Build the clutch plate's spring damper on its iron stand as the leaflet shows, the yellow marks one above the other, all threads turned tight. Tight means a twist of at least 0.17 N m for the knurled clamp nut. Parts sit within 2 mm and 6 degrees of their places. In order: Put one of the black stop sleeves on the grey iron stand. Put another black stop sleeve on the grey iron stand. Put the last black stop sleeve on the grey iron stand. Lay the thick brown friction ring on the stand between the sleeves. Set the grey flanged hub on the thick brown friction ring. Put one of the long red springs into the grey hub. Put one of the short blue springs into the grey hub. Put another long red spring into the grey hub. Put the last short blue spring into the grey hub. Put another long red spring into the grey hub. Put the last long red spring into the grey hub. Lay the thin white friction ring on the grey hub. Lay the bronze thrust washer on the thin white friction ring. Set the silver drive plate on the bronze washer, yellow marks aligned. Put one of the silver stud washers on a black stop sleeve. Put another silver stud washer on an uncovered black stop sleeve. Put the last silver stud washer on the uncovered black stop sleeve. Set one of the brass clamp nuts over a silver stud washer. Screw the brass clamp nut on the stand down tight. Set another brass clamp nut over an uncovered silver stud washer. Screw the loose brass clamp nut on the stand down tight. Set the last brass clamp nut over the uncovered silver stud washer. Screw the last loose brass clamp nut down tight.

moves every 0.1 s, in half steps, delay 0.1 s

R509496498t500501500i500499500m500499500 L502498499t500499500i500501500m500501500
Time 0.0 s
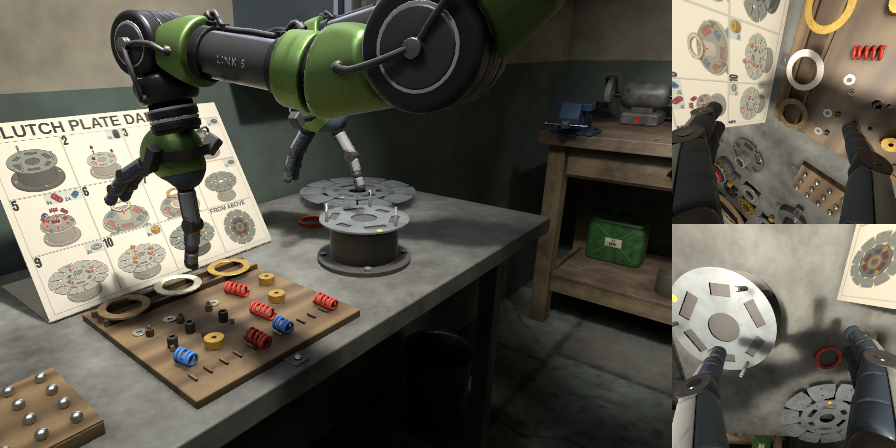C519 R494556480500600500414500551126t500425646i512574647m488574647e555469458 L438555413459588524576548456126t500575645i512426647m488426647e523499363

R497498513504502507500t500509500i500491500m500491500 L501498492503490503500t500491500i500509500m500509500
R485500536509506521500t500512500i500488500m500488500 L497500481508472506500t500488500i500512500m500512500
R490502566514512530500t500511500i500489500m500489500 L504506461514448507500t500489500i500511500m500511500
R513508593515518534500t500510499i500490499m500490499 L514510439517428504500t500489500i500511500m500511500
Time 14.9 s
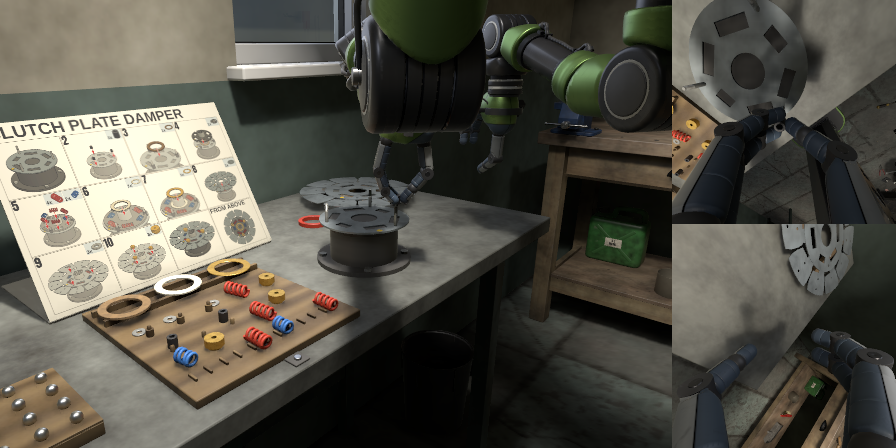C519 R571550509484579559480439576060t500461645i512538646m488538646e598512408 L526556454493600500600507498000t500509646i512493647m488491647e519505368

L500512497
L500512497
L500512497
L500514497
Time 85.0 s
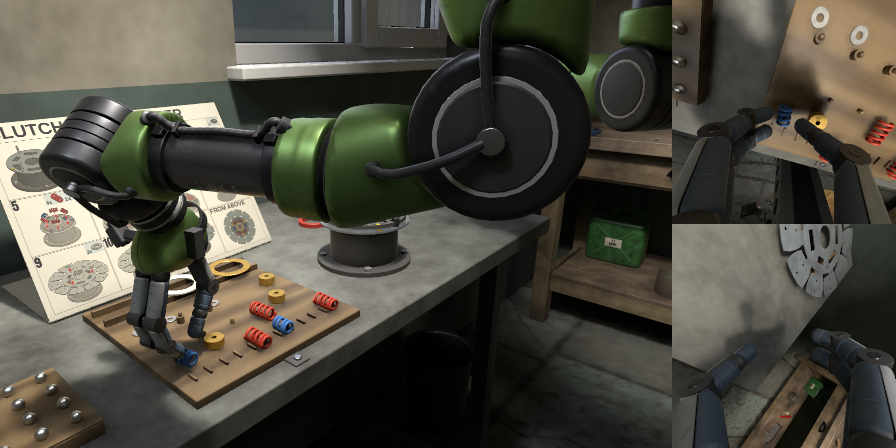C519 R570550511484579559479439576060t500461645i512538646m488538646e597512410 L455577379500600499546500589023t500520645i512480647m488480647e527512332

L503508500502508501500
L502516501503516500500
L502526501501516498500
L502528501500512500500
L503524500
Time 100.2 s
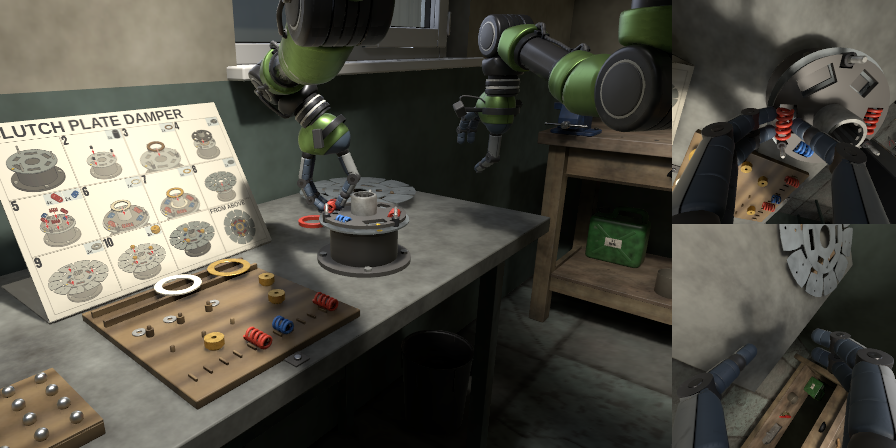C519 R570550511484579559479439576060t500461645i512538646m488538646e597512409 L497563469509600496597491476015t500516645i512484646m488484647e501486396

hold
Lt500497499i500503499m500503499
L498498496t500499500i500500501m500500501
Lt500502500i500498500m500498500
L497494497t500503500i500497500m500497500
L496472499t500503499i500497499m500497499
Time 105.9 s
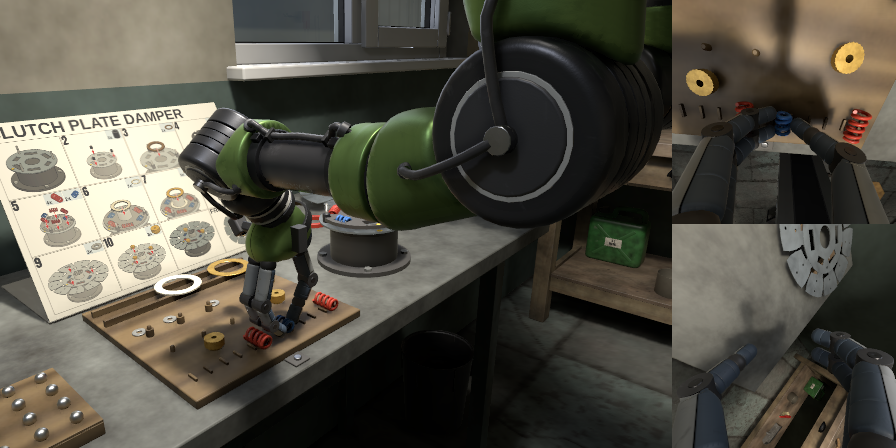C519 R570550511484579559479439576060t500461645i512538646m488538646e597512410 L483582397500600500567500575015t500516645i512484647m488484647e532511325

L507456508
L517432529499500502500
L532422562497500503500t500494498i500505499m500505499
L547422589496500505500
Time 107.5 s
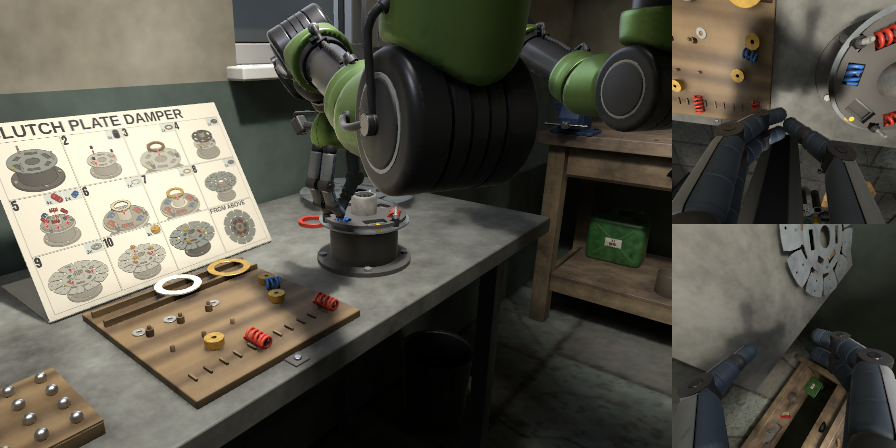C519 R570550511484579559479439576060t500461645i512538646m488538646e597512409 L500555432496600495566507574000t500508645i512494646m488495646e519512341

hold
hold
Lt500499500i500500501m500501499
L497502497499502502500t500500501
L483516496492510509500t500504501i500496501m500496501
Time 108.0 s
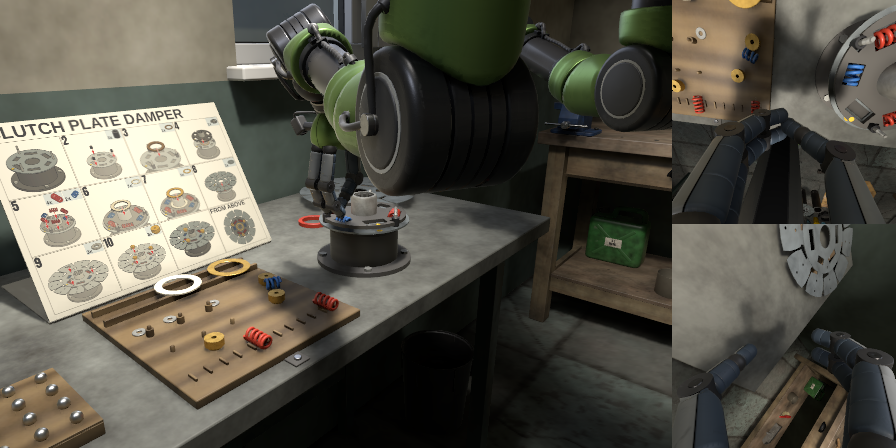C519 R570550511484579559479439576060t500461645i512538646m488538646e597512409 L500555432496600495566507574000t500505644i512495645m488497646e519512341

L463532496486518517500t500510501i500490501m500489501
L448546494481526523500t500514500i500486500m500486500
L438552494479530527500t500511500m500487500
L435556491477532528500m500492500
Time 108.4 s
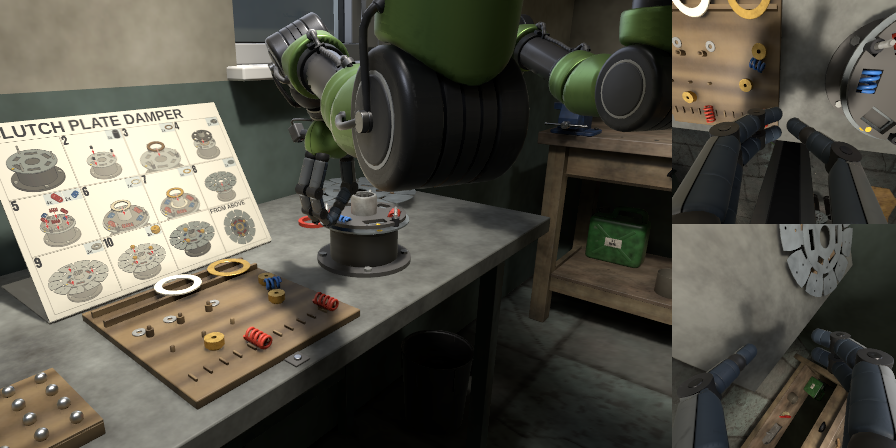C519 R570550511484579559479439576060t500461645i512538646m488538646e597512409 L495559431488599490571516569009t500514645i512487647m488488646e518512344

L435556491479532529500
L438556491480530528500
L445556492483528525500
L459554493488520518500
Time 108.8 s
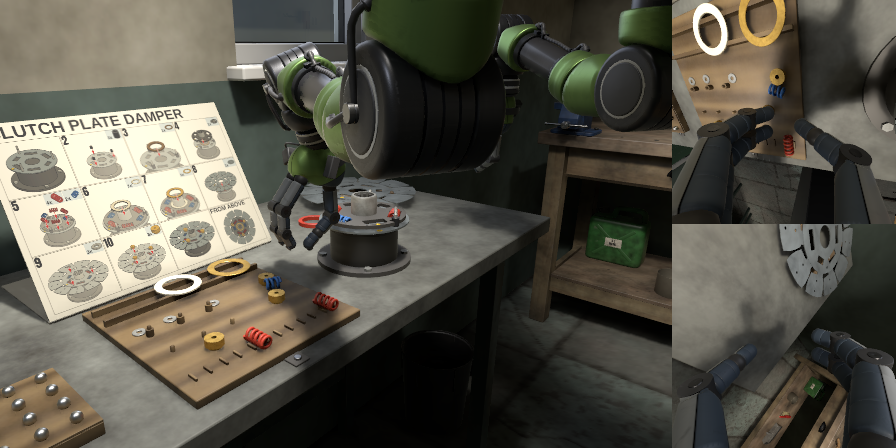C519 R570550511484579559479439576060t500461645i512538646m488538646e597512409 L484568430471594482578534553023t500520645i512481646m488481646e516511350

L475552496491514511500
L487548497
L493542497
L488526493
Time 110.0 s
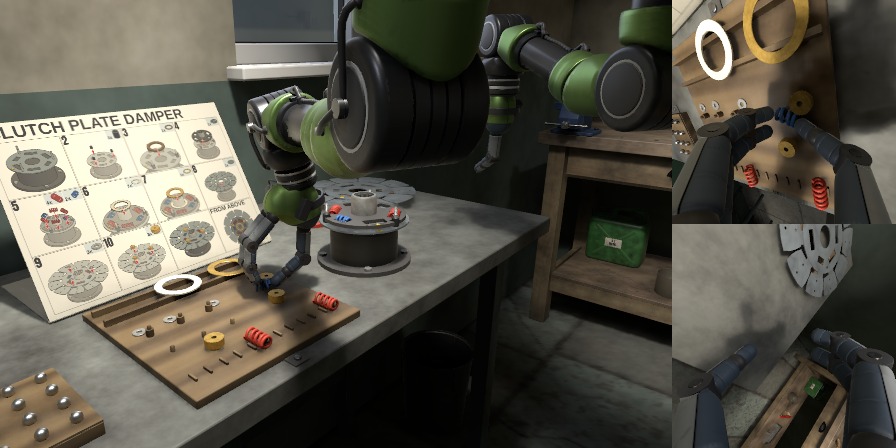C519 R570550511484579559479439576060t500461645i512538646m488538646e597512409 L472580427461590479579544543023t500520645i512481646m488480646e514510352

L477498487
L483496489
L489490494
L497470497500498500500
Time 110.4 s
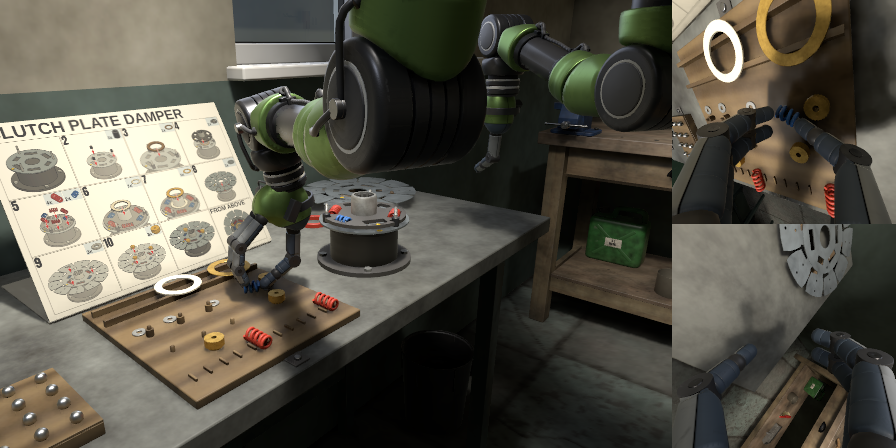C519 R570550511484579559479439576060t500461645i512538646m488538646e597512409 L469580425461590479579544542023t500520645i512481646m488480646e513510352

L501456498503490500500
L503458500511466496500
L500474497518442494500
L497490497525422492500
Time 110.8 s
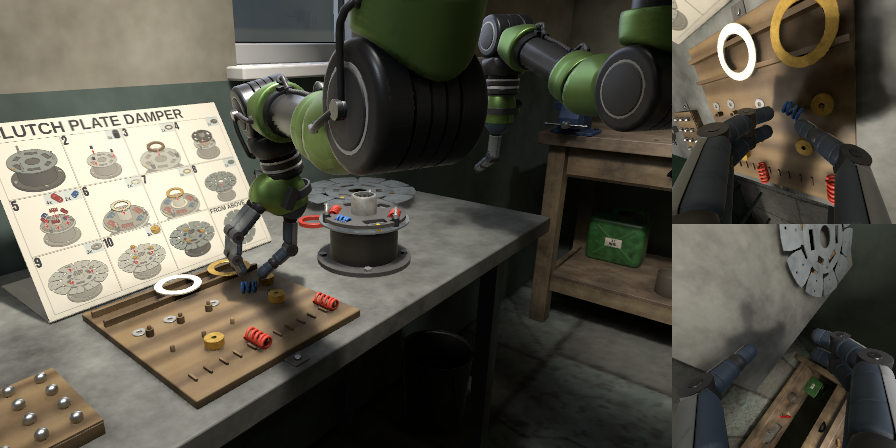C519 R570550511484579559479439576060t500461645i512538646m488538646e597512409 L468575425463590479577543547023t500520645i512481646m488480646e514510351

L494500498527412491500
L494504498530408491500
L493504497530408491500
L495504493532408489500
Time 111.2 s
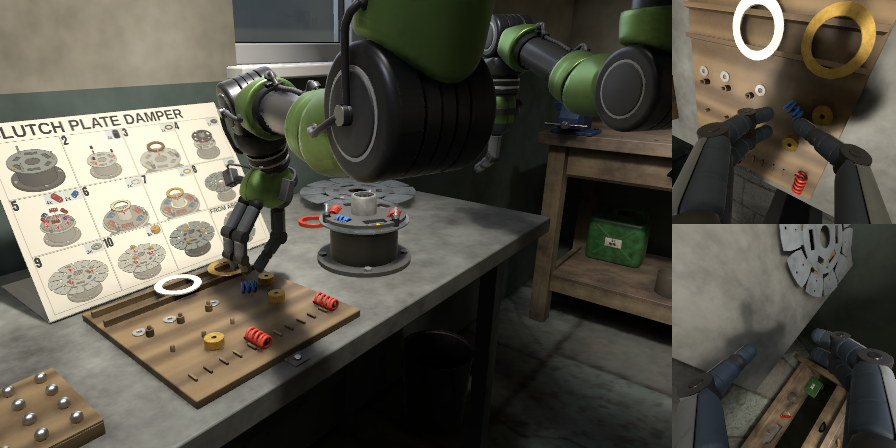C519 R570550511484579559479439576060t500461645i512538646m488538646e597512409 L468574425475594478554533577023t500520645i512481646m488480646e514511347

L494504495532410489500
L497506495530410491500
L495504496529412493500
L497504495526420493500
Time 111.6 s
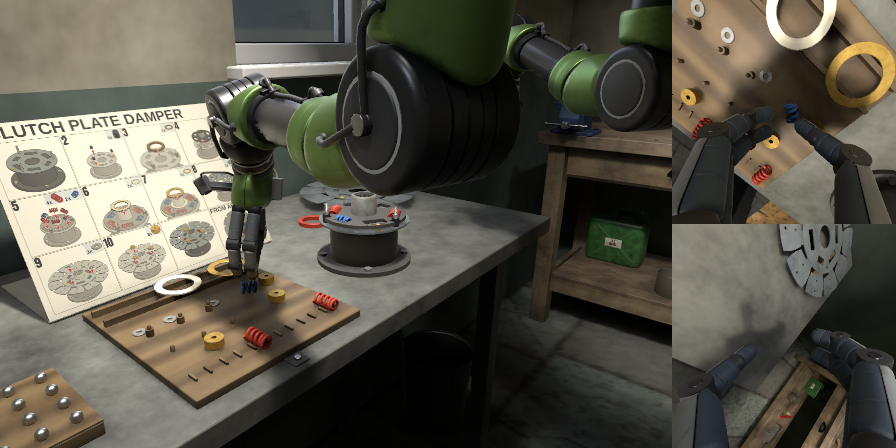C519 R570550511484579559479439576060t500461645i512538646m488538646e597512409 L467575424492599487504514599023t500520645i512481646m488480646e517512341

L498502496523432493500
L498502496517454495500
L500502497510474498500
hold
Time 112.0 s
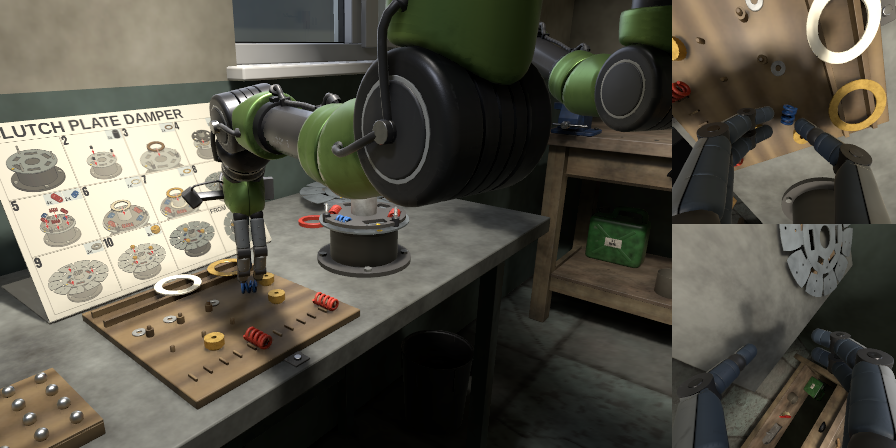C519 R570550511484579559479439576060t500461645i512538646m488538646e597512409 L467576424499600498465502594023t500520645i512481646m488480646e520512337

L501500498502494501500
L501498498
L501498498500498500500
hold
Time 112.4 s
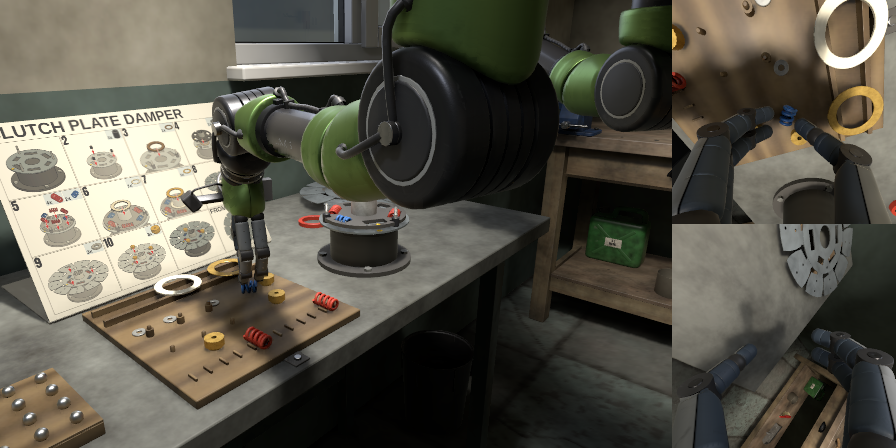C519 R570550511484579559479439576060t500461645i512538646m488538646e597512410 L467576424499600500460500592023t500520645i512481646m488480646e521512336

hold
L500500500500510500500
L499502504500522500500
L499508507501534498500
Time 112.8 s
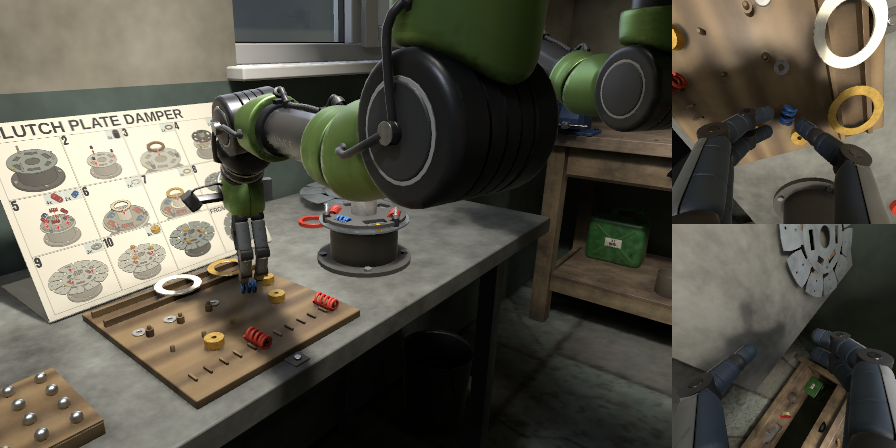C519 R570550511484579559479439576060t500461645i512538646m488538646e597512409 L467576424500600499462500592023t500520645i512481646m488480646e521512336

L498514509501538498500
L501524506501530498500
L502532501
L501530498
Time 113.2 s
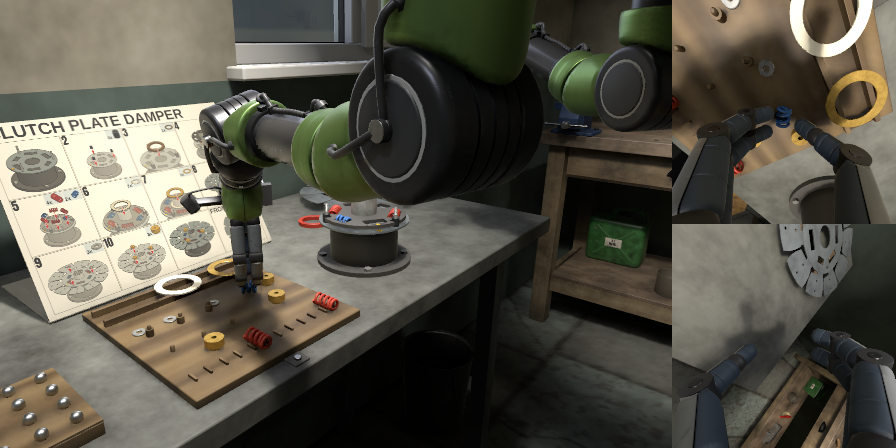C519 R570550511484579559479439576060t500461645i512538646m488538646e597512409 L467579426500600500479500598023t500520645i512481646m488480646e519512338

L501520498
hold
hold
hold
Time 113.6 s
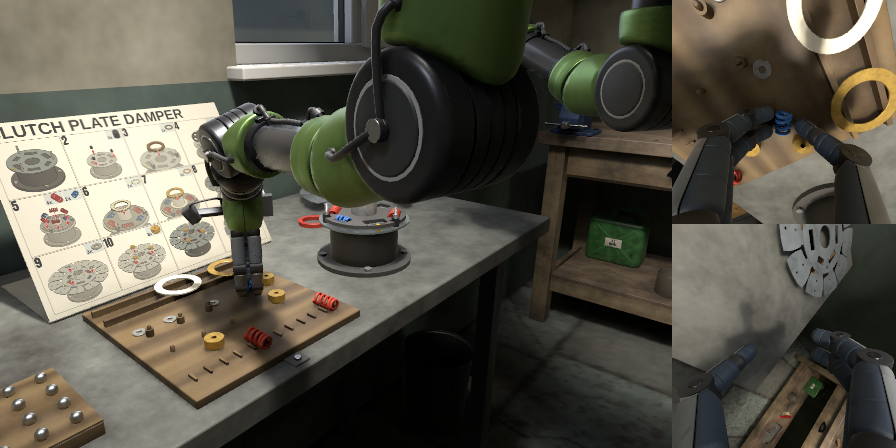C519 R570550511484579559479439576060t500461645i512538646m488538646e597512409 L467582426500600500481500598023t500520645i512481646m488480646e519512339

hold
Lt500496500i500504500m500505500
hold
Lt500496500i500504500
Lt500501500i500505500m500505500
Lt500499500i500501500m500501500
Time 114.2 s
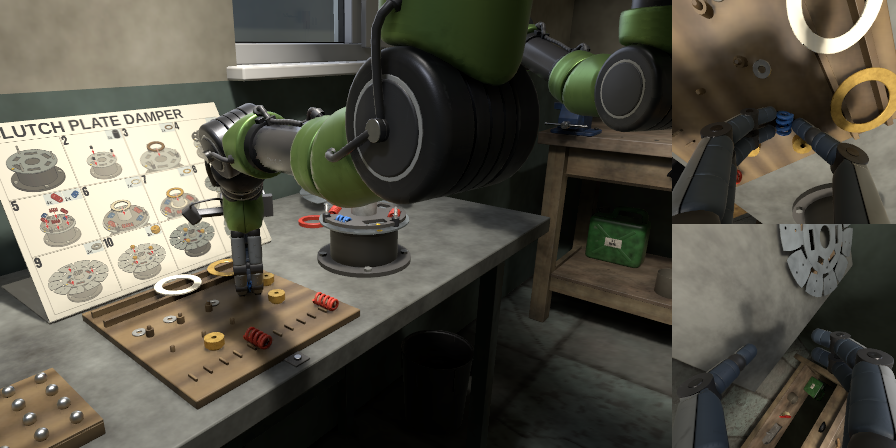C519 R570550511484579559479439576060t500461645i512538646m488538646e597512409 L467582426500600500481500598017t500518645i512483647m488484647e519512339

Lt500495498i500503499m500503499
Lt500492497m500503498
Li500503498m500504498
L504484501500504500500i500505498m500505498
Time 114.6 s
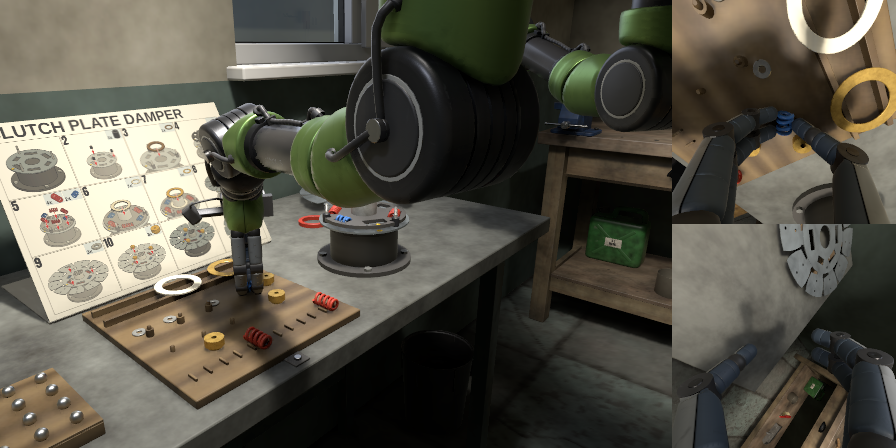C519 R570550511484579559479439576060t500461645i512538646m488538646e597512409 L467582426500600500481500598015t500517645i512484647m488485647e519512339

L509456505499508502500
L525428520497518500500t500494499
L546410542497528500500
L566404561494538501500
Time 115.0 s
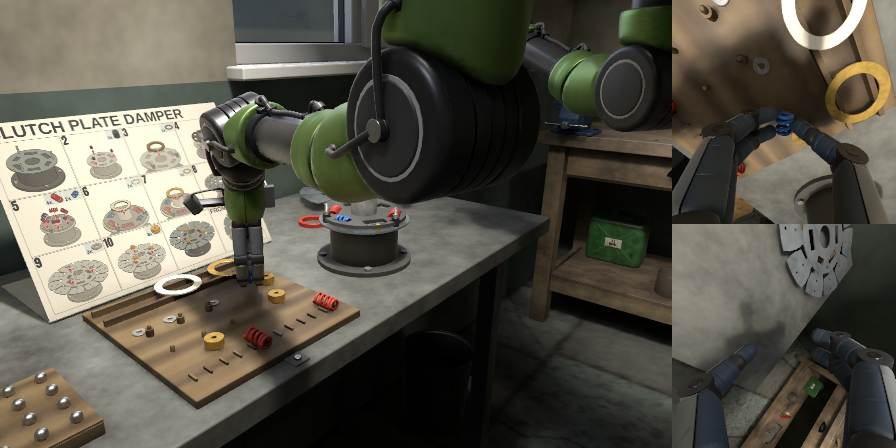C519 R570550511484579559479439576060t500461645i512538646m488538646e597512409 L468577427500600499484501599015t500516645i512484646m488485646e519512338

L579402571493542499500
L587406577493544499500
L590410580493544499500
L596424585493544499500
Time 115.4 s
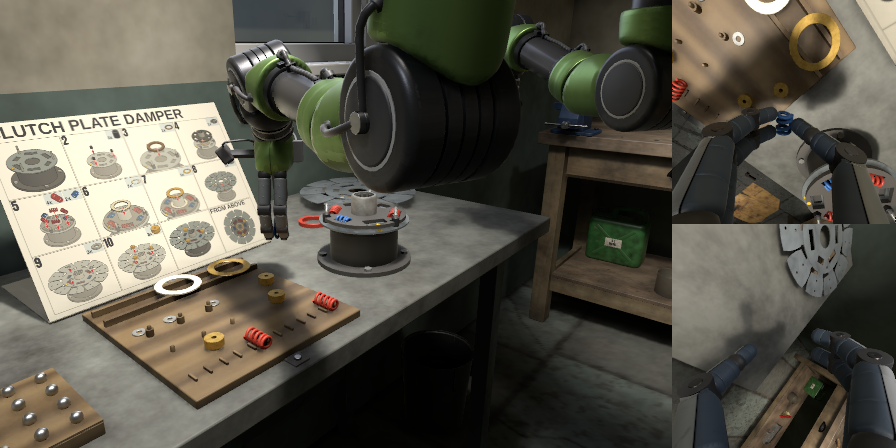C519 R570550511484579559479439576060t500461645i512538646m488538646e597512409 L477564436499600497503503600015t500516645i512484646m488485646e517511344

L601442589493544499500
L607464594494544501500
L610480596493544502500
L612492597493544502500
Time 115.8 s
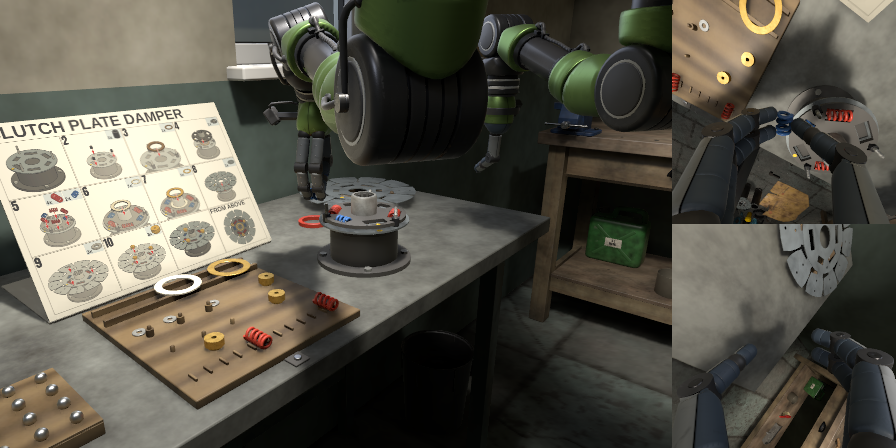C519 R570550511484579559479439576060t500461645i512538646m488538646e597512409 L494552451497600492530508595015t500516645i512484646m488485646e515509357

L612496597493544502500
L609506595496544502500
L602518590496542502500
L583538569497538503500
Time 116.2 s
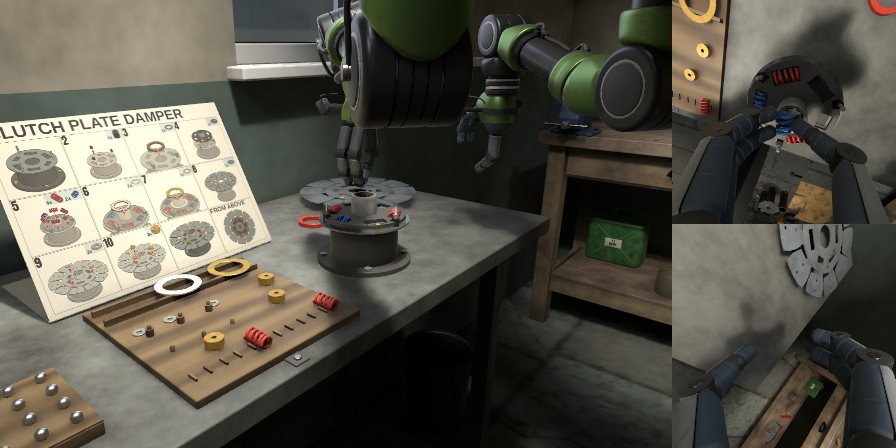C519 R570550511484579559479439576060t500461645i512538646m488538646e597512409 L512551467493599489552513585015t500516645i512484646m488485646e517504373

L551554541499528502500
L523556516500518500500
L506540502
hold
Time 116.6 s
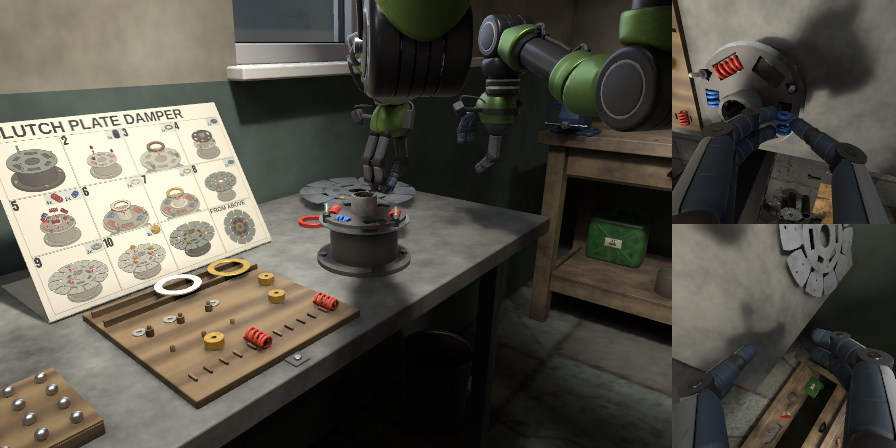C519 R570550511484579559479439576060t500461645i512538646m488538646e597512409 L522559477490599489565515574015t500516645i512484646m488485646e520498383

L500506497
L500502497
hold
hold
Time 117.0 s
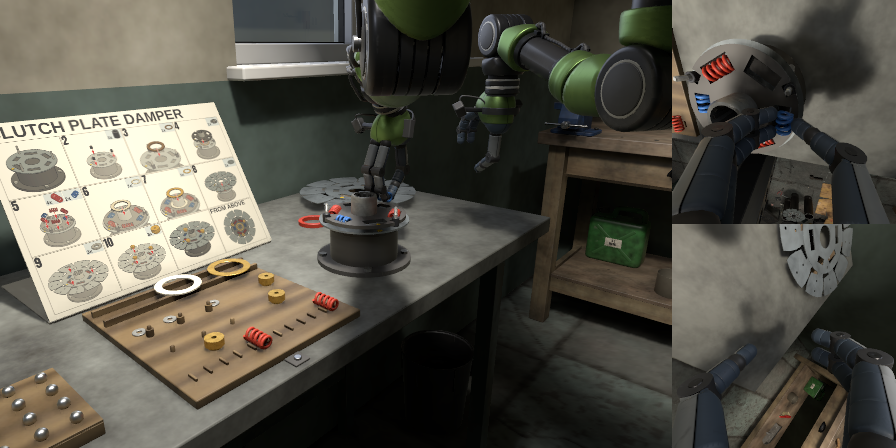C519 R570550511484579559479439576060t500461645i512538646m488538646e597512409 L522561476490599489567515573015t500516645i512484646m488485646e520498383

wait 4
L498498496
hold
hold
hold
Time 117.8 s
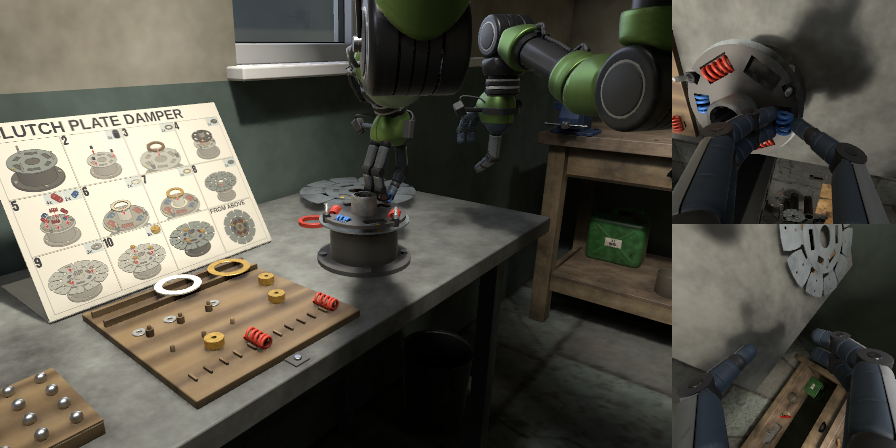C519 R570550511484579559479439576060t500461645i512538646m488538646e597512409 L522561476490599489567515573015t500516645i512484646m488485646e520498383

L500502497
L500506497500502500500
L500510497
L500510497
L501508496500502500500
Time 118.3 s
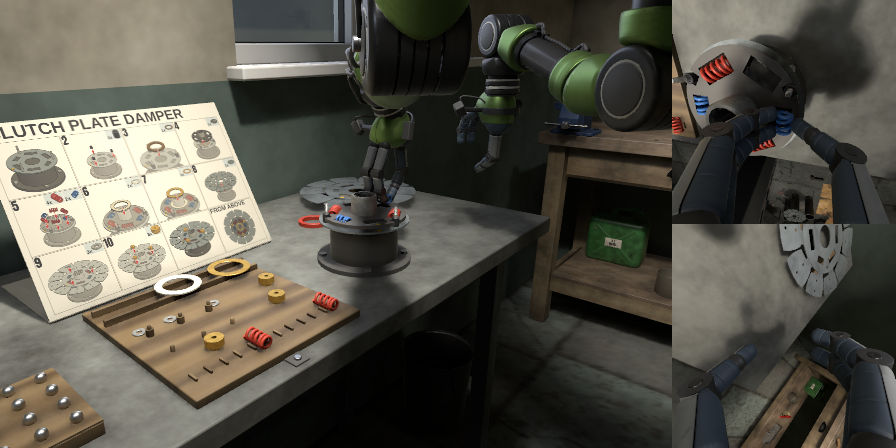C519 R570550511484579559479439576060t500461645i512538646m488538646e597512409 L522562476490599489567515573015t500516645i512484646m488485646e520498383

L502504494
hold
L502500494
hold
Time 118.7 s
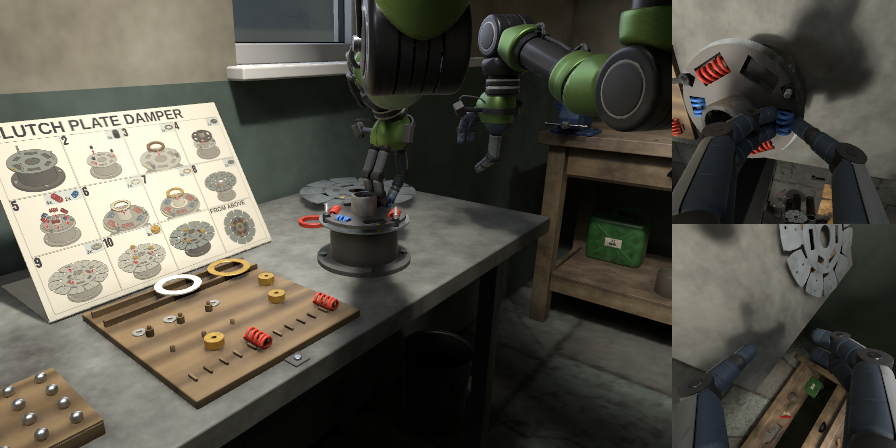C519 R570550511484579559479439576060t500461645i512538646m488538646e597512409 L522563476490599489568515572015t500516645i512485646m488485646e520498383

hold
L503498497t500497499i500502500m500503500
Lt500499500i500499500m500501500
Lt500502500i500498500m500499500
L504494498t500503500i500497500m500497500
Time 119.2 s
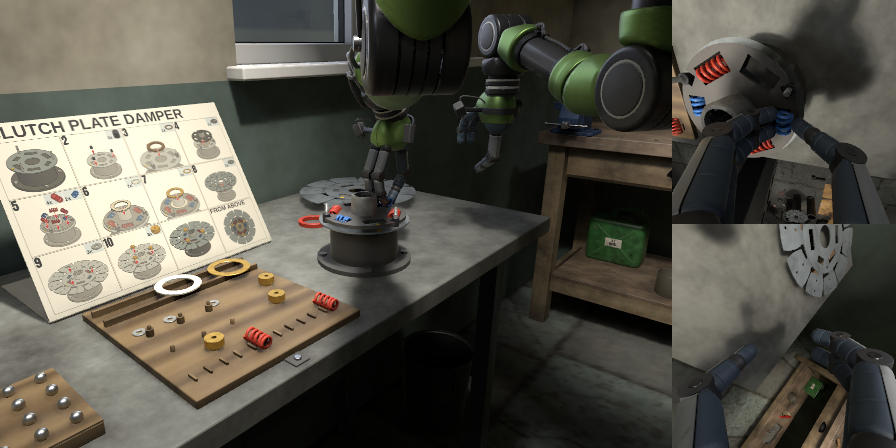C519 R570550511484579559479439576060t500461645i512538646m488538646e597512409 L522563476490599489568515572016t500517646i512484647m488484647e520498383

L504474501t500503500i500497500
L506450499
L493438474501500498500
L476444437503500497500
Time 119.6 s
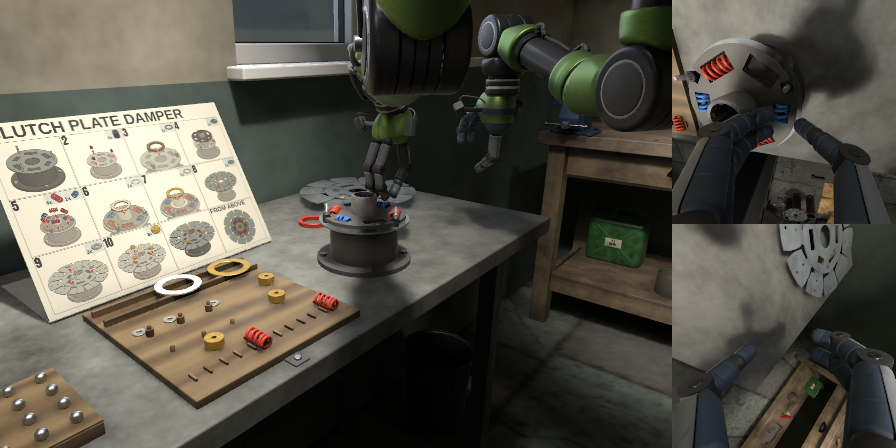C519 R570550511484579559479439576060t500461645i512538646m488538646e597512409 L523559477490599489568515572022t500520646i512482646m488481647e520498383

L457464397504500495500i500499500
L445480374507500495500
L442492361507502495500
L440498357507502495500
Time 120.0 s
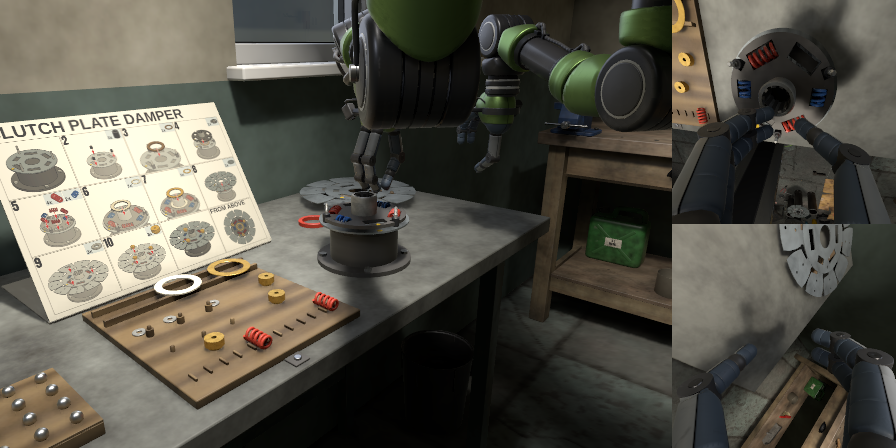C519 R570550511484579559479439576060t500461645i512538646m488538646e597512409 L517553462492599492568511572022t500520646i512481646m488481647e518505371

L442512358505502494500
L442528361504502495500
L444550368504502495500
L448568376504502495500
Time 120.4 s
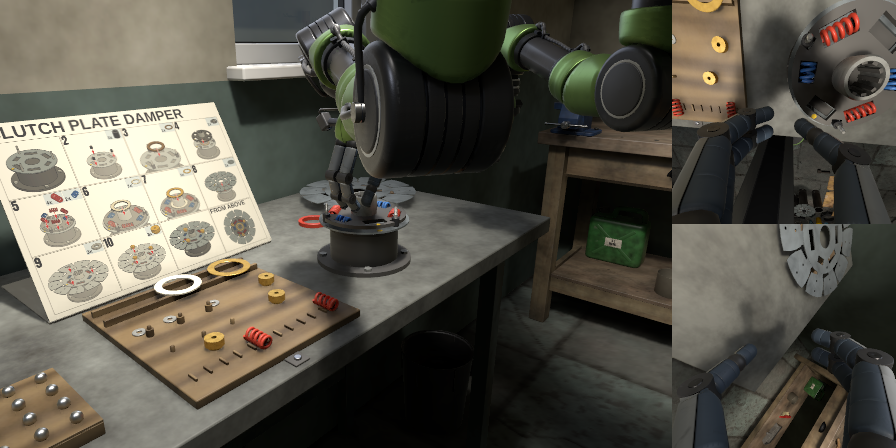C519 R570550511484579559479439576060t500461645i512538646m488538646e597512409 L507556440496600495569506572022t500520646i512481646m488481647e518511349

L453584383505500494500
L455590390505500494500
L461584402505500497500
L467568420504502498500
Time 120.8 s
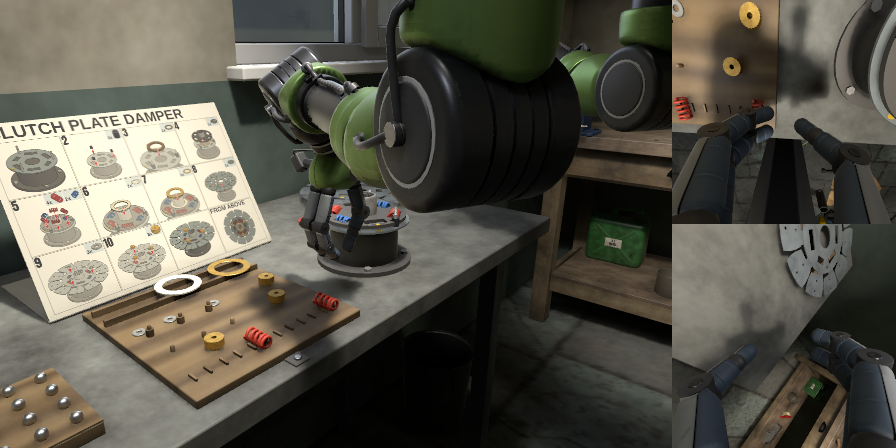C519 R570550511484579559479439576060t500461645i512538646m488538646e597512410 L499569422499600498570502572022t500520646i512481646m488481647e522512333

L480546445
L488526470
L496512486500500500500
hold
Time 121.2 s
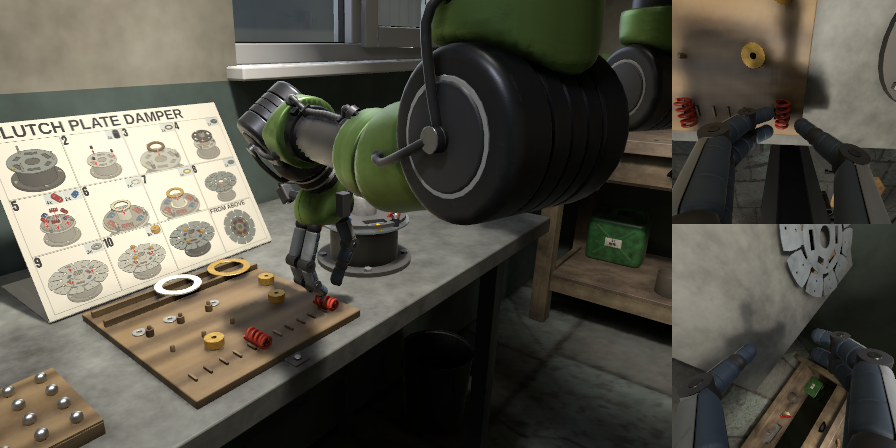C519 R570550511484579559479439576060t500461645i512538646m488538646e597512410 L496576413500600500571500571022t500520646i512481646m488481647e526512326

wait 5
L503498500
hold
hold
hold
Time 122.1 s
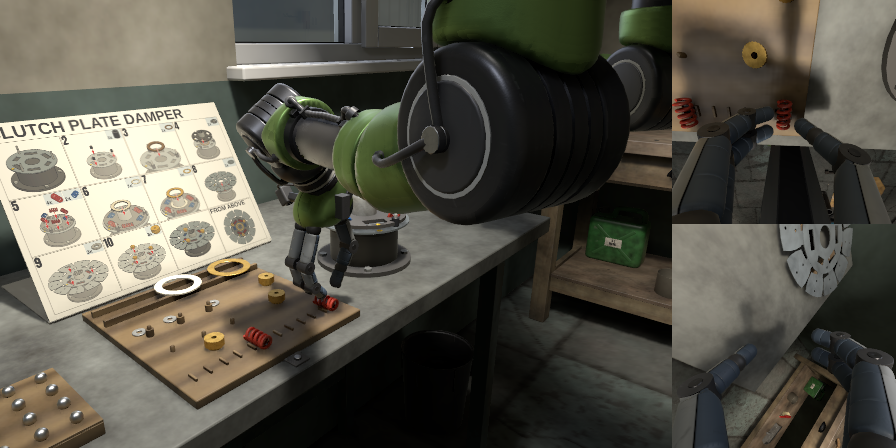C519 R570550511484579559479439576060t500461645i512538646m488538646e597512410 L496577413500600500570500571022t500520646i512481646m488481647e526512326

L503518497500498500500
L504532498
L504536498
L503526500
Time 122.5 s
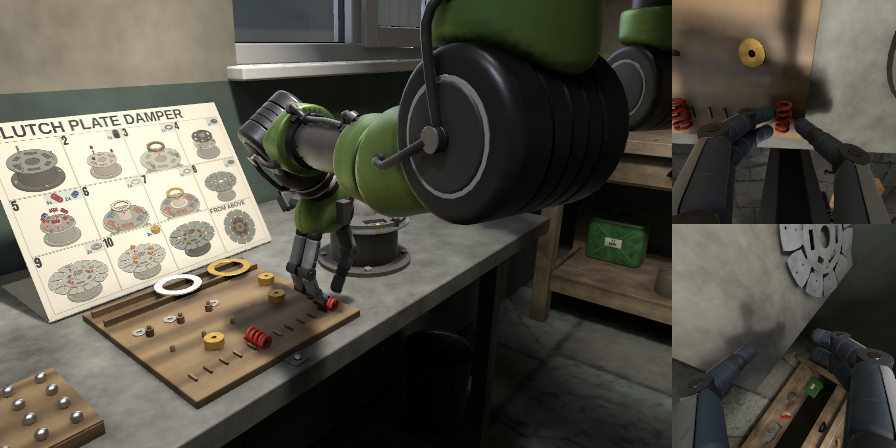C519 R570550511484579559479439576060t500461645i512538646m488538646e597512410 L496579413500600500570500572022t500520646i512481646m488481647e526512326

hold
hold
hold
hold
Lt500494500i500505500m500506500
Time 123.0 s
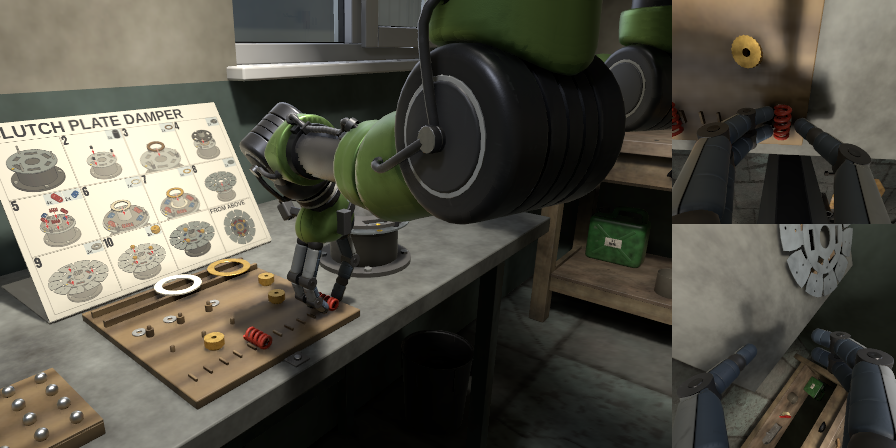C519 R570550511484579559479439576060t500461645i512538646m488538646e597512410 L496582413500600500570500572023t500520646i512480647m488481647e526512327

hold
Lt500494500i500499500m500501500
Lt500499500i500501500m500503499
L501500498t500496498i500504499m500506498
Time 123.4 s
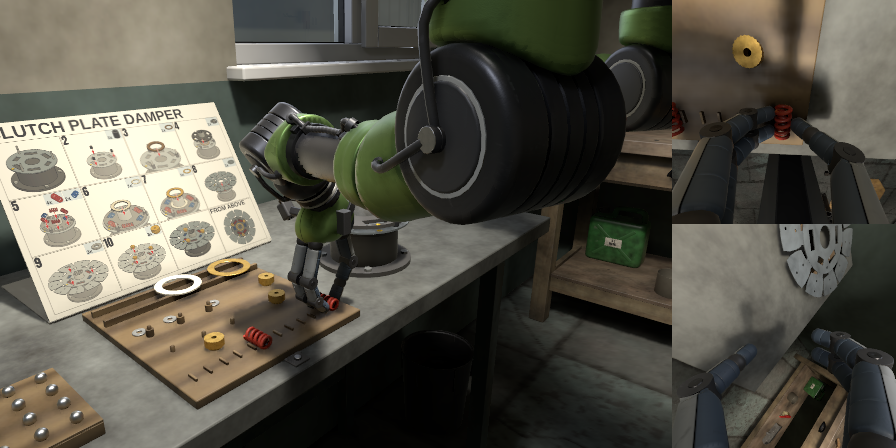C519 R570550511484579559479439576060t500461645i512538646m488538646e597512410 L496582413500600500570500572017t500516646i512481647m488482648e526512327

Lt500493497i500508498m500509497
L501494498494498508500
L503484500478500521500
L506472502467508535500i500506498
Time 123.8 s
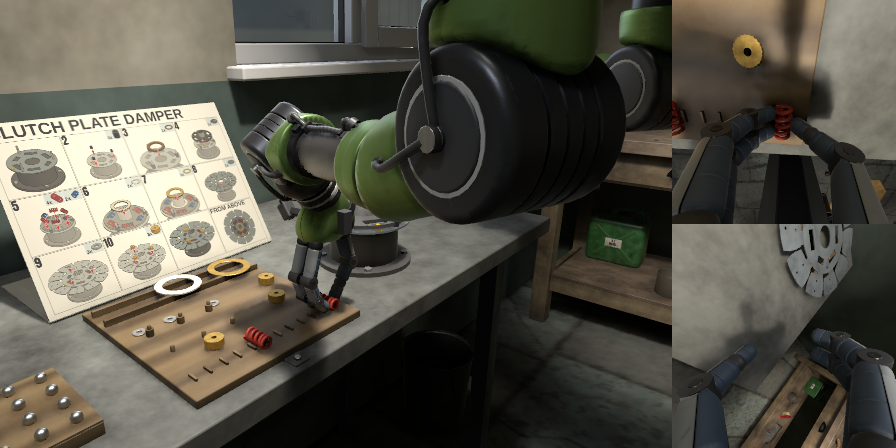C519 R570550511484579559479439576060t500461645i512538646m488538646e597512410 L496582413498600498569503572015t500515645i512483647m488484647e526512327

L507460503459522544500m500507498
L509456508465544544500
L510454510477568535500
L511458512484586526500
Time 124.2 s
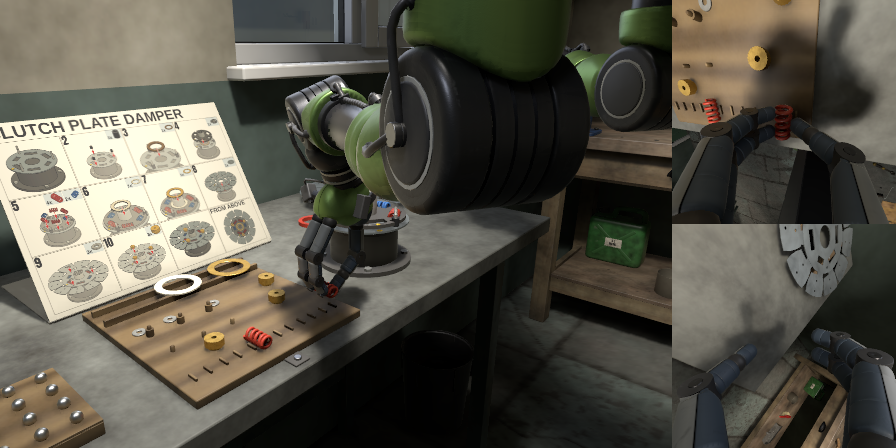C519 R570550511484579559479439576060t500461645i512538646m488538646e597512410 L497576413474595481575532558015t500515645i512483647m488484647e523512331

L516460513492598519500
L516464515495602516500
L517466517497602516500
L515466517499602517500
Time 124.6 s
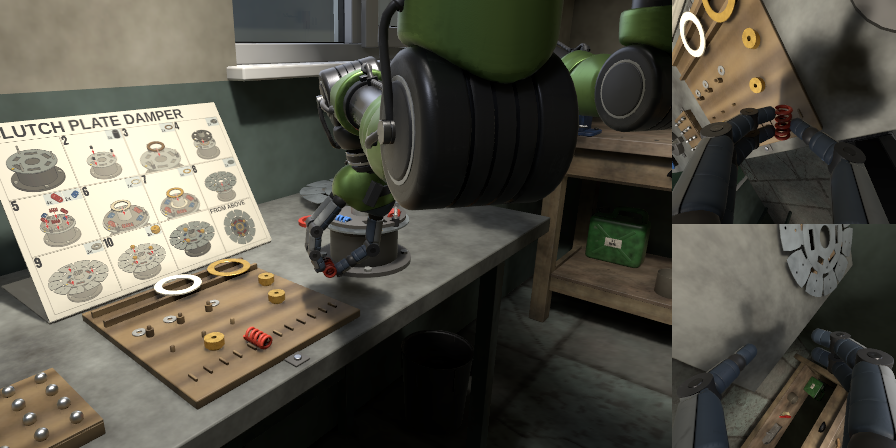C519 R570550511484579559479439576060t500461645i512538646m488538646e597512410 L498570416456590495589544512015t500515645i512483647m488484647e522512332

L515466517502600517500
L513466518505600517500
L513468518506602512500
L513468518507602511500
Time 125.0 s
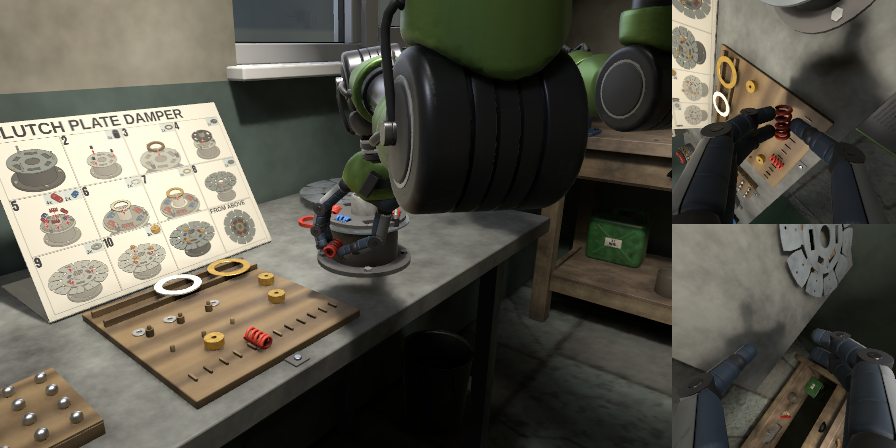C519 R570550511484579559479439576060t500461645i512538646m488538646e597512410 L500564420453585522578552465015t500515645i512483647m488484647e522512329

L512468517508602509500
L511468519510602510500
L511468519511604509500
L511468522509604505500
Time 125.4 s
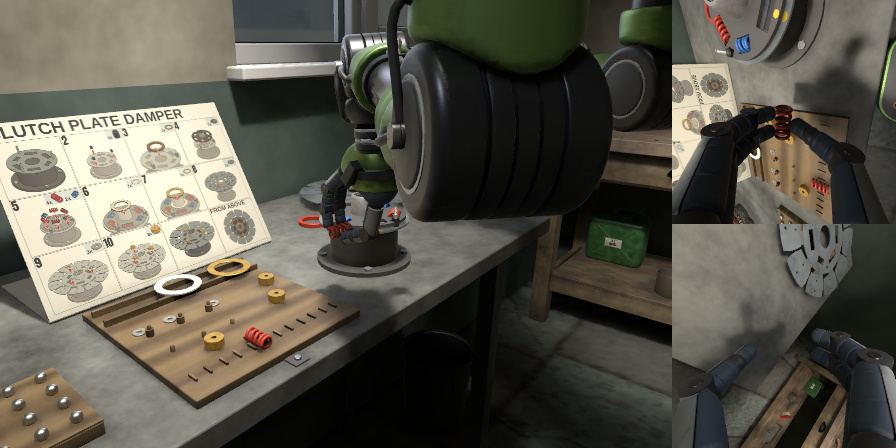C519 R570550511484579559479439576060t500461645i512538646m488538646e597512410 L502559424469582549545558432015t500515645i512483647m488484647e523512324

L511468522506604502500
L510470523503604503500
L508470525502604501500
L510470526499606502500
